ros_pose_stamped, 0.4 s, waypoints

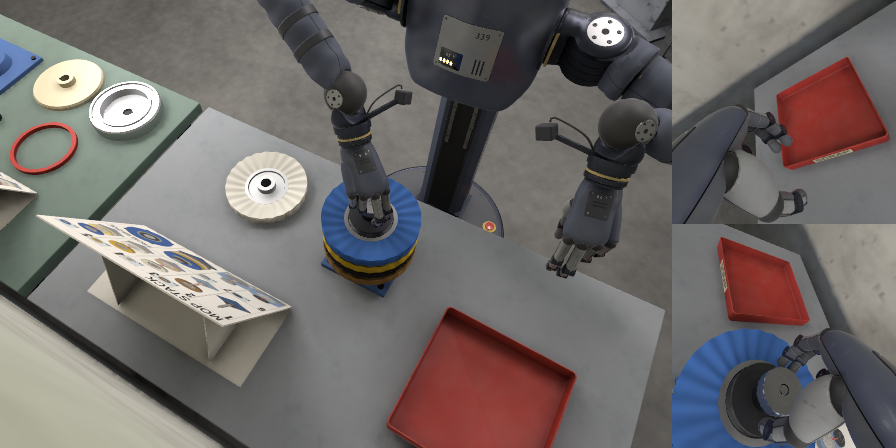R 476 -29 210, 0 0 -100, 66 75 0, 59, tips 15 10 125, 24 84 126, 7 84 126, -10 40 66, -22 39 59. L 449 300 270, 0 0 -100, -98 -19 0, 50, tips 15 -15 124, 24 -79 125, 7 -80 125, -10 -40 66, -21 -39 59. Base. Camera 948 176 994, -44 -27 -86, -48 88 -3
right_pose: {position: {x: 0.4765, y: -0.0293, z: 0.2105}, orientation: {x: 0.355, y: 0.935, z: -0.001, w: 0.001}}
right_gripper: {position: 0.0588}
right_thumb: {thumb_x: 0.0152, thumb_y: 0.0099, thumb_z: 0.1245}
right_index: {index_x: 0.0235, index_y: 0.0838, index_z: 0.1256}
right_middle: {middle_x: 0.0066, middle_y: 0.0836, middle_z: 0.1258}
right_ring: {ring_x: -0.0098, ring_y: 0.0402, ring_z: 0.0659}
right_little: {little_x: -0.0216, little_y: 0.0391, little_z: 0.0592}
left_pose: {position: {x: 0.4487, y: 0.3002, z: 0.2700}, orientation: {x: 0.771, y: -0.637, z: 0.002, w: 0.000}}
left_gripper: {position: 0.0495}
left_thumb: {thumb_x: 0.0150, thumb_y: -0.0148, thumb_z: 0.1245}
left_index: {index_x: 0.0238, index_y: -0.0790, index_z: 0.1254}
left_middle: {middle_x: 0.0068, middle_y: -0.0796, middle_z: 0.1254}
left_ring: {ring_x: -0.0097, ring_y: -0.0405, ring_z: 0.0658}
left_little: {little_x: -0.0211, little_y: -0.0393, little_z: 0.0593}
base: {forward: 0.0000, left: 0.0000, turn_left: 0.000}

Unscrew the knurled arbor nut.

right_pose: {position: {x: 0.4779, y: -0.0298, z: 0.2105}, orientation: {x: 0.618, y: 0.786, z: -0.003, w: -0.001}}
right_gripper: {position: 0.0595}
right_thumb: {thumb_x: 0.0152, thumb_y: 0.0102, thumb_z: 0.1245}
right_index: {index_x: 0.0235, index_y: 0.0846, index_z: 0.1256}
right_middle: {middle_x: 0.0066, middle_y: 0.0835, middle_z: 0.1258}
right_ring: {ring_x: -0.0099, ring_y: 0.0403, ring_z: 0.0654}
right_little: {little_x: -0.0214, little_y: 0.0391, little_z: 0.0593}
left_pose: {position: {x: 0.4496, y: 0.3006, z: 0.2714}, orientation: {x: 0.770, y: -0.638, z: 0.002, w: 0.000}}
left_gripper: {position: 0.0498}
left_thumb: {thumb_x: 0.0152, thumb_y: -0.0146, thumb_z: 0.1244}
left_index: {index_x: 0.0238, index_y: -0.0789, index_z: 0.1254}
left_middle: {middle_x: 0.0068, middle_y: -0.0798, middle_z: 0.1254}
left_ring: {ring_x: -0.0098, ring_y: -0.0396, ring_z: 0.0667}
left_little: {little_x: -0.0213, little_y: -0.0387, little_z: 0.0601}
base: {forward: 0.0004, left: 0.0000, turn_left: 0.000}
